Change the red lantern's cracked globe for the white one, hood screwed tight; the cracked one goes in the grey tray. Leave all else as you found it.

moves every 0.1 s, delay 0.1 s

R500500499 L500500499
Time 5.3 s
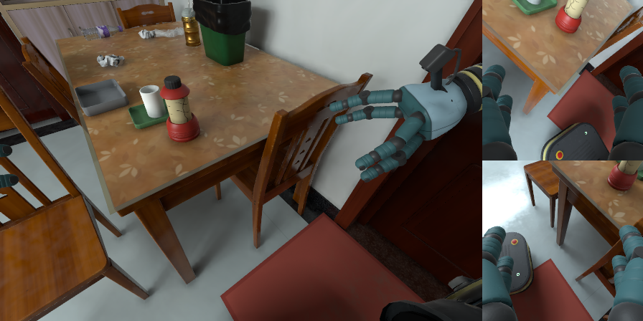C546 R548555317418557504499491600111t519434631i519566631m481566631r481434631e619579267 L414553296543554572589463474112t519566631i519434631m481434631r481566631e380576202 E484545

R500498499 L500498499
R500494499e500494500 L500494499e500494500
R500487499e500488500 L500487499e500488500
R500481499e500481500 L500481499e500481500
R500475499e500476501 L500475499e499476500
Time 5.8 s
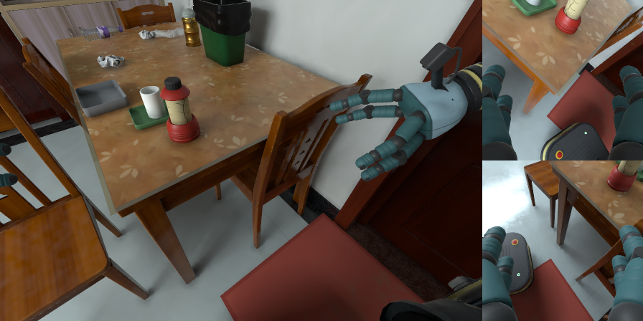C546 R548555317418557504499491600111t519434631i519566631m481566631r481434631e619578267 L414553296543554572589463474112t519566631i519434631m481434631r481566631e380576202 E484545

R500469499e501471502 L500469499e498470501
R500468499e501470502 L500468499e498469501
R501471499e501472501 L501470499e499471501
R501475499e500475500 L501475499e500475500
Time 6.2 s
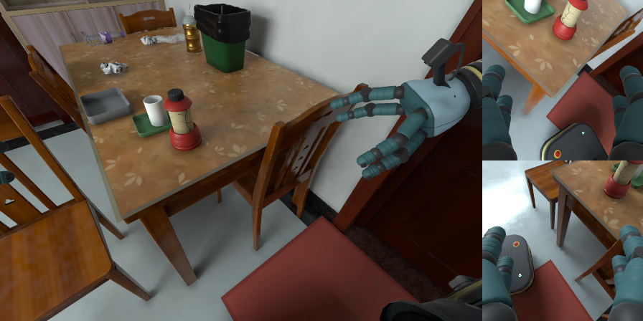C546 R547554316418557504499491600111t519434631i519566631m481566631r481434631e619577268 L413552296543554572589463474112t519566631i519434631m481434631r481566631e379575202 E484545

R500475499e500476500 L501475499e500476500
R500476499e500476500 L500476499e501477500
R500474499e500475500 L500474499e500475500
R500475499e500475499 L500475499e501476500
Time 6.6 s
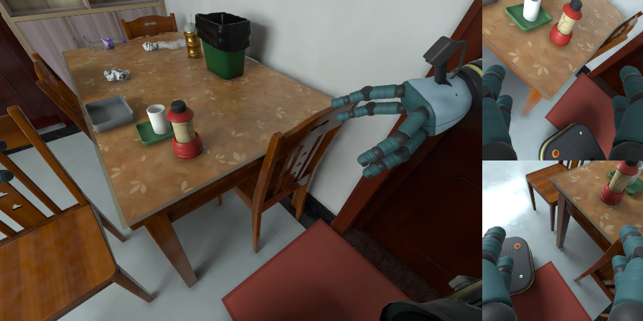C546 R548553316418557504499491600111t519434631i519566631m481566631r481434631e619577268 L414551296543554572589463474112t519566631i519434631m481434631r481566631e379575202 E484545

R500472499e500473500 L500473499e500473500
R500474499e500474499 L500474499e501474499
R500473499e500473500 L500472499e500472499
R500474499e500474500 L500473499e500474500
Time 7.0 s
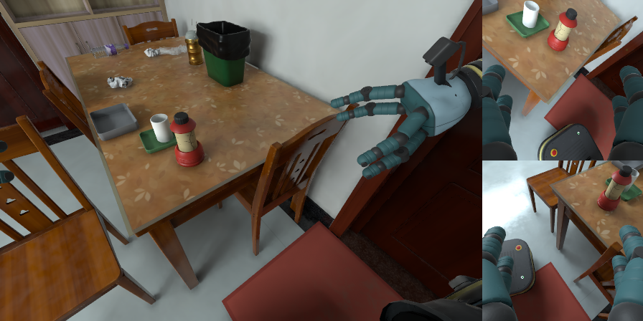C546 R548553317418557504499491600111t519434631i519566631m481566631r481434631e619577268 L414552296543554572589463474112t519566631i519434631m481434631r481566631e379575202 E484545

R500474499e500474500 L501474499e500475500
R501473499e500474500 L501474499e500474500
R501473499e500474500 L500473499e500474500
R501473499e500474500 L500473499e500474500
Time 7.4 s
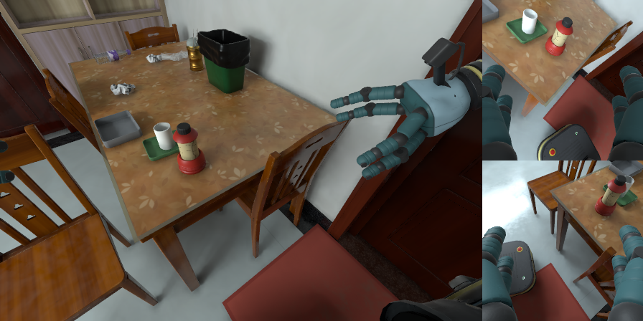C546 R547554317418557504499491600111t519434631i519566631m481566631r481434631e619577268 L414552296543554572589463474112t519566631i519434631m481434631r481566631e379575202 E484545

R500476499e500475499 L500475499e501476500
R500479499e499478498 L500480499e502479498
R500485499e499484498 L500486499e502485498
L500492499
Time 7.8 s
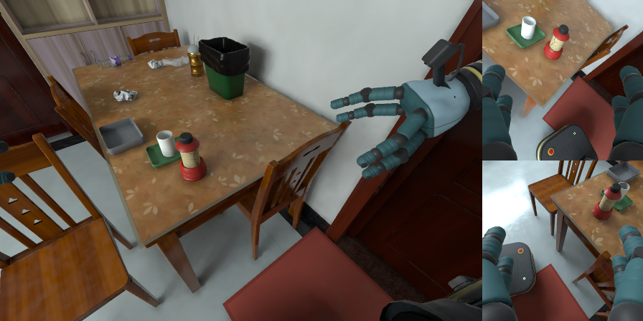C546 R548554317418557504499491600111t519434631i519566631m481566631r481434631e619578268 L414552296543554572589463474112t519566631i519434631m481434631r481566631e380576202 E484545

hold
hold
hold
B501502497
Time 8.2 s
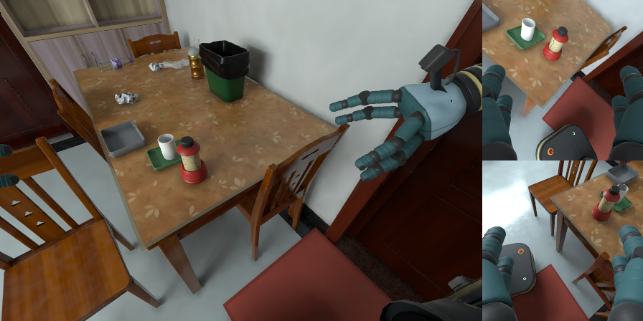C546 R548555317418557504499491600111t519434631i519566631m481566631r481434631e619579267 L414553296543554572589463474112t519566631i519434631m481434631r481566631e380576202 E484545

B503508487
B507517473
B511527459
L496501499 B515535447
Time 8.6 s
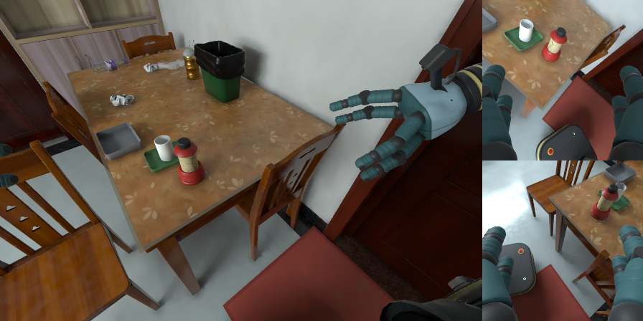C546 R547555317418557504499491600111t519434631i519566631m481566631r481434631e617579268 L413553296543554572589464474112t519566631i519434631m481434631r481566631e379576202 E484545

B518542436
B521546428
B523549423
B523551421
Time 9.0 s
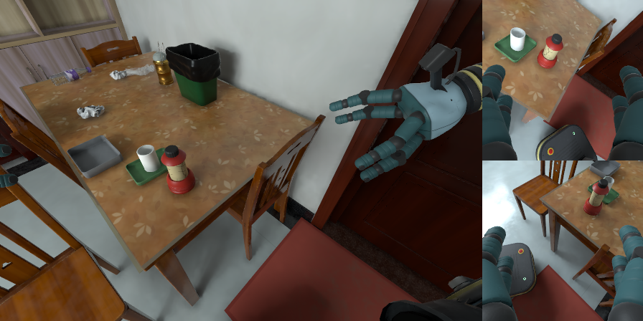C546 R548555317418557504499491600111t519434631i519566631m481566631r481434631e619579268 L413553296543554572589463474112t519566631i519434631m481434631r481566631e380576202 E484545

B523551421
B522548425
B520544431
B517538440
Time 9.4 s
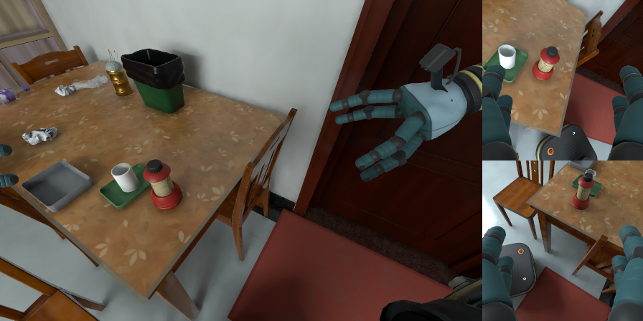C546 R548555317418557505499491600111t519434631i519566631m481566631r481434631e619579268 L414553296543554572589463474112t519566631i519434631m481434631r481566631e380576202 E484545

B514531451
B510523465
B505514479
hold
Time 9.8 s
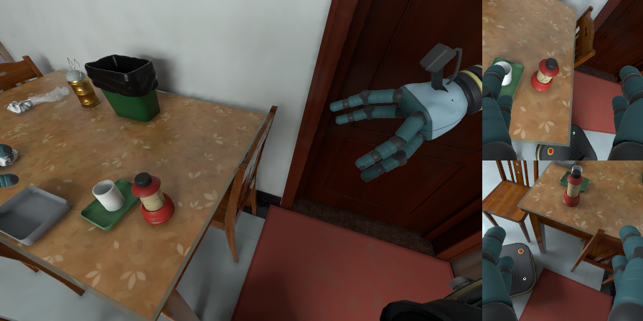C546 R548555317418557504499491600111t519434631i519566631m481566631r481434631e620579267 L414553296543554572589463474112t519566631i519434631m481434631r481566631e381576202 E484545

hold
hold
hold
hold
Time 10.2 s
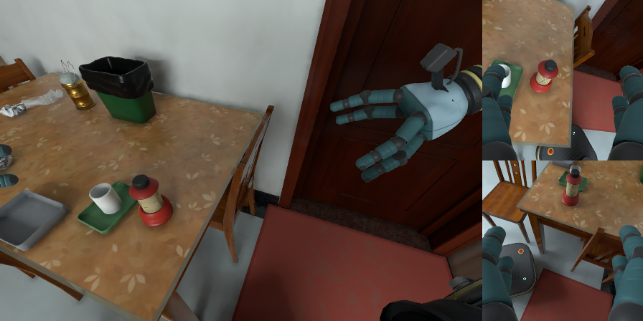C546 R548555316418557505499491600111t519434631i519566631m481566631r481434631e619579268 L414553296543554572589463474112t519566631i519434631m481434631r481566631e380576202 E484545

hold
hold
hold
hold
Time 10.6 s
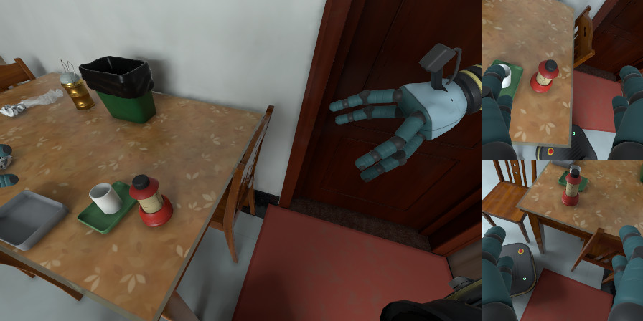C546 R548555317418557504499491600111t519434631i519566631m481566631r481434631e619579267 L414553296543554572589463474112t519566631i519434631m481434631r481566631e380576202 E484545

hold
E501500
E514501
E541503
E576505
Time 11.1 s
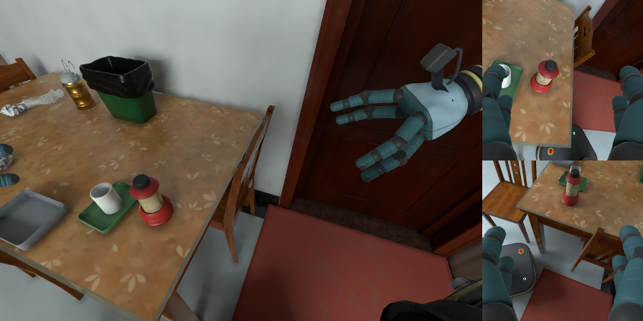C546 R548555316418557505500491600111t519434631i519566631m481566631r481434631e619579266 L414553297544554572589463473112t519566631i519434631m481434631r481566631e380576203 E485545

E607507
E623508
E621508
E599507
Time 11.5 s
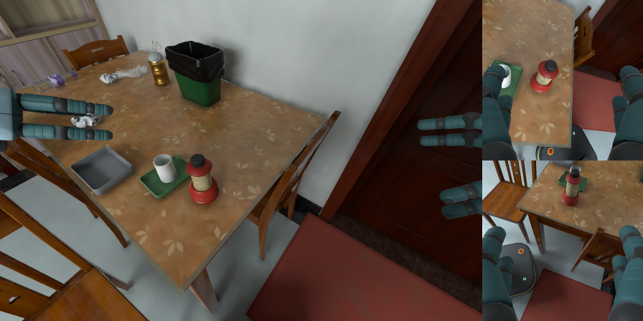C547 R577555294425557534536491593111t519434631i519566631m481566631r481434631e625578222 L444553324567554551574463443112t519566631i519434631m481434631r481566631e379576249 E506547

E563504
hold
hold
hold
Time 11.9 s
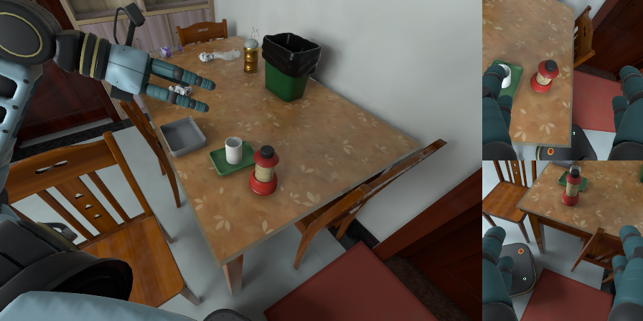C548 R594554266441557557565491576111t519434631i519566631m481566631r481434631e616578182 L479552338580554526551463422112t519566631i519434631m481434631r481566631e392575289 E525548

hold
hold
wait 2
Le504506504
Le510512508
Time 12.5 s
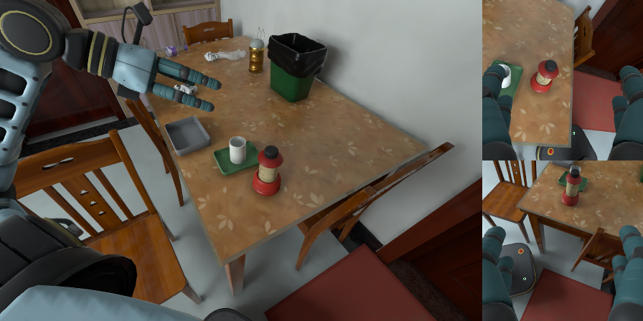C548 R594554264441557558566491575111t519434631i519566631m481566631r481434631e615578180 L480552338580554525550463421112t519566631i519434631m481434631r481566631e393575290 E526548

Le515518512
R499500500 L500500499501501500500t500497500i500504500m500504500r500496500e519520514
R495507507501501501500 L505504500510508506500t500488500i500512500m500512500r500488500e516512516
R489515516501502502500 L511508502522518514500t500488500i500512500m500512500r500488500e508496515
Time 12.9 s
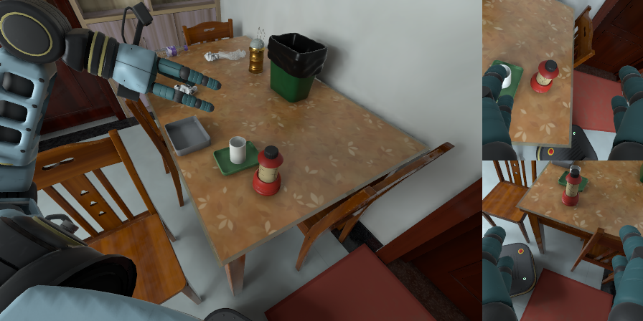C548 R594554265442557558566491575111t519434631i519566631m481566631r481434631e615578180 L480552338580554525549464421111t519564631i519436631m481436631r481564631e397580293 E526548

R482525527502503503500 L515512504532526521500t500489500i500511500m500511500r500489500
R477533535503504503500 L517514504536531523500t500489500i500511500m500511500r500489500
R473537540504505504500 L517515504536534523500t500489500i500511500m500511500r500489500
R472539541505505504500 L518514504536536523500t500489500i500511500m500511500r500489500
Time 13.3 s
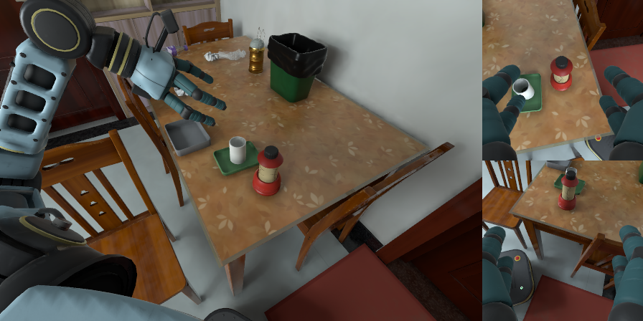C548 R588563275442554561568492573111t519434631i519566631m481566631r481434631e614579180 L486557340573564523526505404081t519548631i519451631m481451631r481549631e398576298 E526548

R471540541505505504500 L518514505534537522500t500489500i500511500m500511500r500489500e500464513
R470540540505505505500e507489504 L517514505533538522500t500489500i500511500m500511500r500489500e513484520
R468540540504505505500e512481509 L517514505531540521500t500495500i500511500m500511500r500489500
R468540539504505505500e513485518 L518514505530541521500t500495500i500505500m500505500r500495500
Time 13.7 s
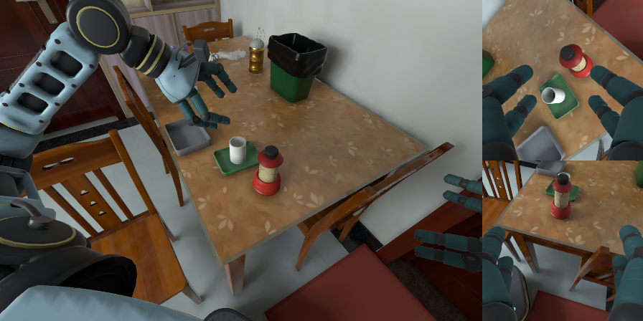C548 R578577289442548566573493568111t519434631i519566631m481566631r481434631e615578181 L491562342564574520477544413054t519534631i519464631m481464632r481536631e398564303 E526548

R469541538504505505500e508505526 L519515505528542521500t500499500i500501500m500501500r500499500e534508529
R469541537505505505500e498530531 L519515504527543520500t500492498i500510498m500510498r500490498
R466540536505505505500e489546534 L519514504526544520500t500498500i500503500m500503500r500497500
R464540535505505505500 L519514504525546519500t500493499i500511498m500511498r500489498
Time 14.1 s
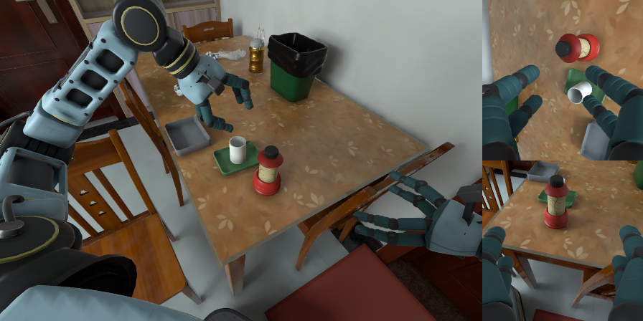C548 R568591303443541571577494564111t519434631i519566631m481566631r481434631e618578189 L498568343553583516429554455041t519529631i519471631m481471631r481529631e409567312 E526548

R462541535504505505500 L518515505523547519500t500502500i500498500m500498500r500502500
R462541535504504505500 L518515505521547518500t500502500
R461541534504504505500 L518515505519548518500
R461541532504504505500 L519514504518549517500e526492513
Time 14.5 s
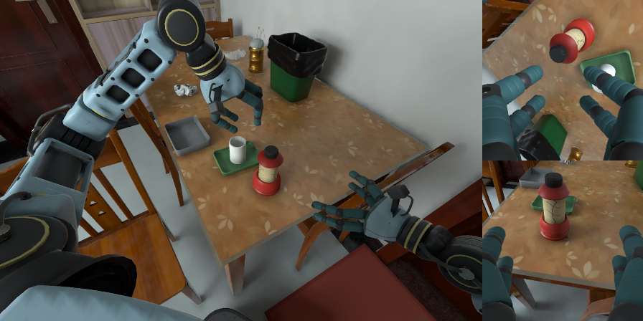C548 R555605315445534576580496560111t519434631i519566631m481566631r481434631e610595200 L504573345542590512409540515041t519529631i519472631m481472631r481528631e421568319 E526548

R460541531504504505500 L519514504516550517500e525487512
R460540530504504505500 L518515504515550516500e524484511
R464536526503504504500 L518515504513550515500e525484510
R471530520502503504500 L518515504511551515500e527486509
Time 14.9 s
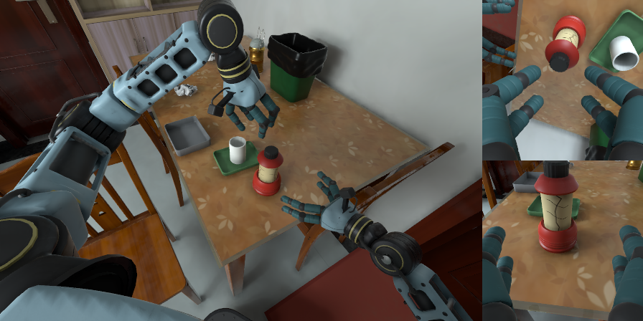C548 R542619327446527580583499556111t519434631i519566631m481566631r481434631e598608209 L510579347528595508430515570043t519530631i519470631m481470631r481530631e430565323 E526548

R481519512 L518514504509552514500e527483508
R491510505501501501500 L518514504508553514500e529484507
L519515505506553513500e528487505
L519515504504553512500e532485505
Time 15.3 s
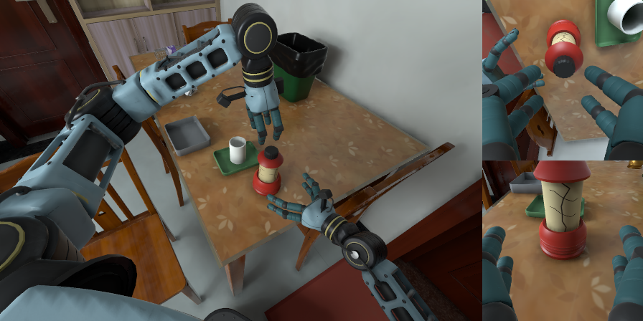C548 R536626331447524581584500555111t519434631i519566631m481566631r481434631e590613214 L516584349515599504484498599043t519530631i519470631m481470631r481530631e439560326 E526548

R500499499 L519515504502552512500e533486503
L517514504501549511500
L512509503500536507500
L506505501500520504500
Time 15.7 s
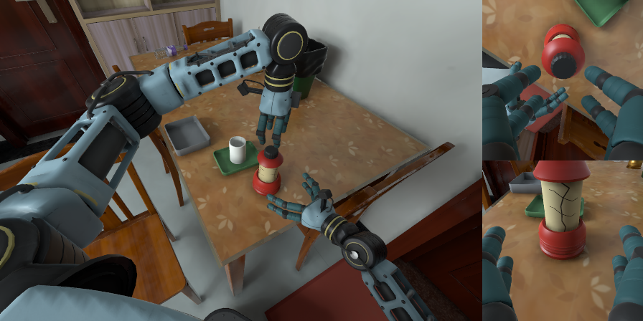C548 R536625331447524581584500555111t519434631i519566631m481566631r481434631e590613214 L522589351502600500543499590043t519530631i519470631m481470631r481530631e450555327 E526548

hold
hold
hold
hold
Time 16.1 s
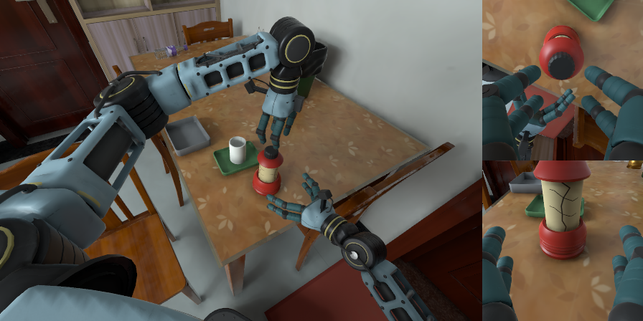C548 R536626331447524581584500555111t519434631i519566631m481566631r481434631e590613214 L523590351499600500553500585043t519530631i519470631m481470631r481530631e453555327 E526548

hold
hold
R500499499 L500499498
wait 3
R494504507 L498507499500520499500
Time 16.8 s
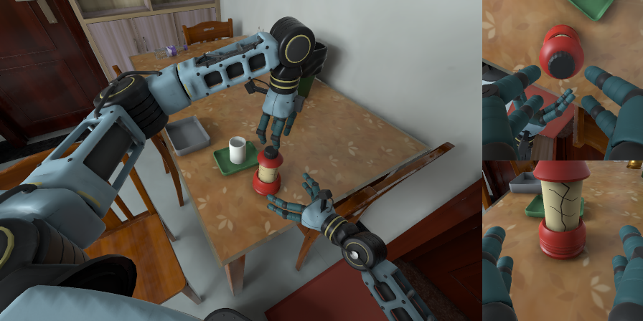C548 R536625331447524581584500555111t519434631i519566631m481566631r481434631e590613214 L523590351500600500553500585043t519530631i519470631m481470631r481530631e453555327 E526548

R488509515 L497516499500538499500
R483515523 L496527500500545499500
R481517526 L496533501500538500500
R480518526 L498532500500523500500
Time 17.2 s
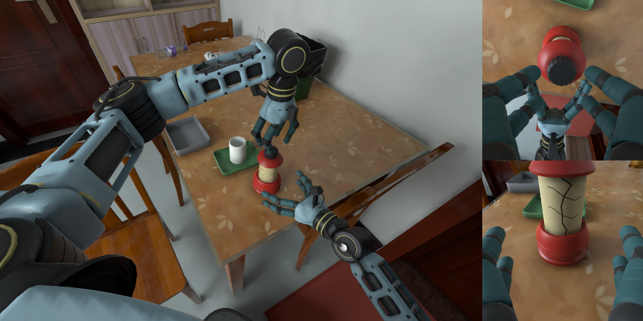C548 R532629336447524581584500555111t519434631i519566631m481566631r481434631e587614218 L522596351500600500581500559043t519530631i519470631m481470631r481530631e452557327 E526548

R481517525 L499526499
R483514523 L500516498
R486511520
R488509518
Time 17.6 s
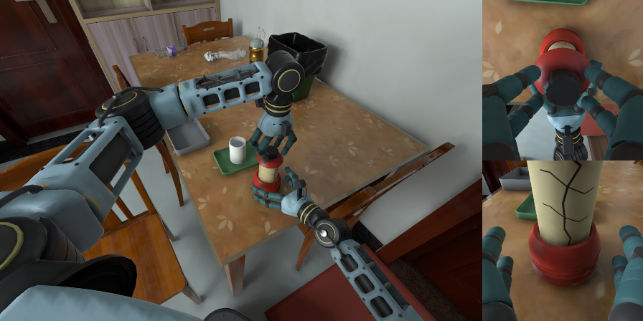C548 R526635345447524581584500555111t519434631i519566631m481566631r481434631e582614228 L522605351500600500589500546043t519530631i519470631m481470631r481530631e450561327 E526548

R490507515t500506500i500494500m500494500r500506500 Lt500494500i500505500m500505500r500495500
R493504510t500512500i500488500m500488500r500512500 Lt500488500i500512500m500512500r500488500
Rt500512500i500489500m500489500r500512500 Lt500488500
Rt500511500i500489500m500489500r500511500 Lt500493500i500511500m500511500r500489500
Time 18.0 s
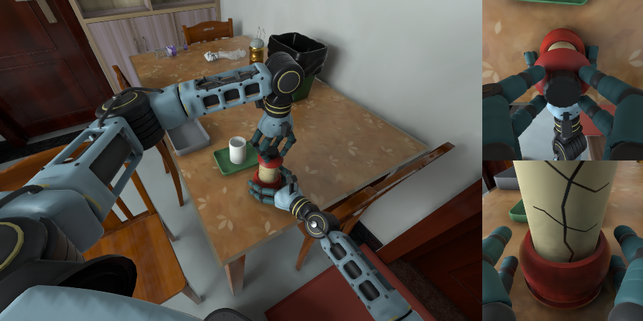C548 R522637350447524581584500555098t519443631i519558632m481558632r481442632e579612235 L522605351500600500589500546028t519521631i519477631m481477631r481523631e450561327 E526548

Rt500511500i500489500m500489500r500511500 Lt500495498i500507498m500507498r500493498
Rt500511500i500489500m500502500r500511500
Rt500511500i500501500r500499500 Lt500496498
Rt500510500i500481500m500478501r500520500
